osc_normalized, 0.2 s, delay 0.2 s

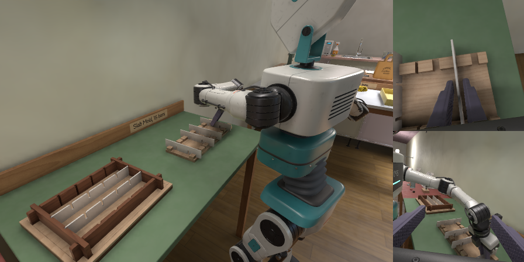R 325 -237 325, 23 97 -7, 97 -23 3, 128. L 549 -53 42, 41 15 -90, 35 -94 0, 19. Base. Camera -266 721 538, 70 -56 -44, -61 -79 2

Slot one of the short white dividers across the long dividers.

[0.000, 0.000, 0.000, 0.000, 0.000, 0.000, -1.00, 0.000, 0.000, 0.009, 0.000, 0.000, 0.000, 1.00, 0.000, 0.000, 0.000]
